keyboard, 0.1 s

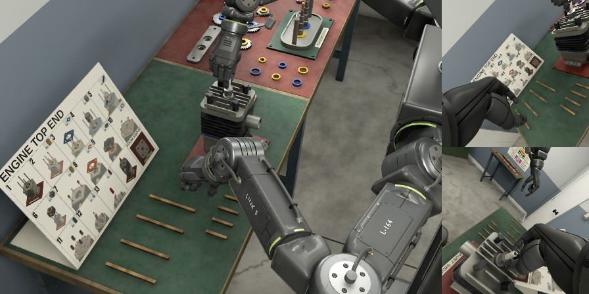R 24 886 1053, -3 100 0, -37 -1 -93, 9, tips 12 24 105, 13 55 106, 5 37 62, -8 34 56, -18 33 50. L -34 883 710, 0 100 0, 79 0 -61, 14, tips 13 -20 105, 13 -58 106, 5 -36 62, -8 -34 56, -18 -33 50. Base. Camera 1954, 0 73 68, 100 -1 0

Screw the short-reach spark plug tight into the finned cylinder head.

R> f1 q2 x1 L> x1
